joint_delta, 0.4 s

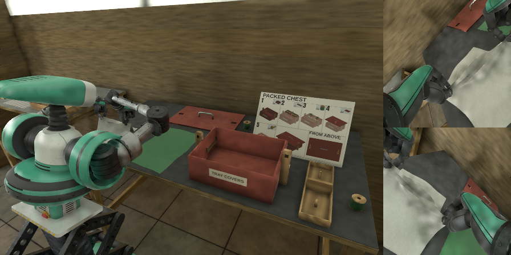R joints 108 8 -83 92 59 -86 73, 533 124 918, -2 0 -100, 98 18 -2, 0, tips 15 38 123, 17 54 124, 7 45 65, -10 42 58, -22 41 53. L joints 52 69 -19 114 70 -81 20, 537 322 919, -2 1 -100, -98 18 2, 0, tips 15 -39 123, 16 -55 124, 7 -45 66, -10 -42 58, -22 -41 53. Torso joints 147. Base. Camera -332 -797 1499, 77 44 -47, 47 -88 -6

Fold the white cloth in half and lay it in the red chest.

R588485559477565438471500t500502499i500498499m500500501r500500500l501500500 L650464505477537370495500t500497499i500502499m500500500r501500500l501500501 T499 B500500500
